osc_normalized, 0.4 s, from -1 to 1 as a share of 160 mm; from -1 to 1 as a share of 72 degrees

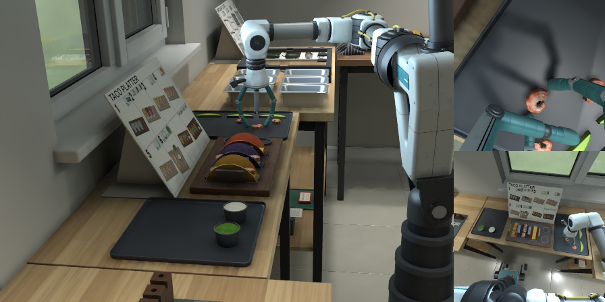R 407 -534 16, 1 -14 -99, 4 -99 14, 67, tips 0 53 154, 29 17 200, -28 16 200. Camera 385 1229 614, 6 -93 -36, -100 -5 -4

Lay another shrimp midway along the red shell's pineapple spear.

[0.001, 0.005, -0.003, 0.000, 0.000, 0.000, 0.29, 0.000, 0.000, 0.000, -0.026, -0.013, 0.000, 0.020, -0.013, 0.000]
